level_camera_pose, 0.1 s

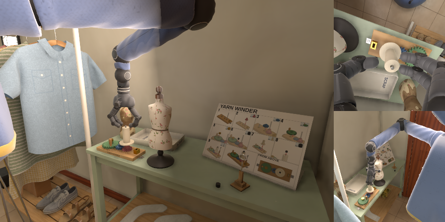R -218 304 913, -3 100 5, -97 -4 25, 42, tips 0 -33 158, 15 31 160, -15 32 160. Base. Camera 469, 0 24 97, 100 1 0
R445576478497600505403496525042t500500500i500500500m500500500 B500500500

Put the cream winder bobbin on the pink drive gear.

R450574466500600508404497528045t500499501i500502500m500502500
